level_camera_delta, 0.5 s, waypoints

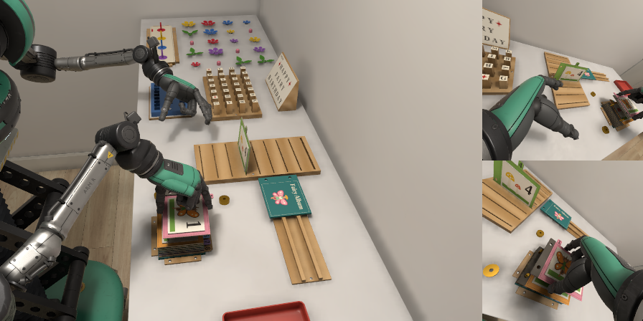R -105 646 659, 1 100 0, 99 -1 15, 59, tips 16 -2 125, 14 98 126, 6 45 63, -10 43 56, -22 42 51. L -134 632 973, 7 48 -87, -98 -12 -14, 96, tips 15 12 123, 24 -106 124, 6 -106 125, -10 -41 66, -22 -40 59. Base. Camera 719, 1 62 78, 100 -2 0

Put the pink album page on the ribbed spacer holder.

R695518442498499500485t501544496i504457498m500500500r500500500l501499500 L500500500500500500500t500500500i500500500m500500500r500500500l500500500 B500500500
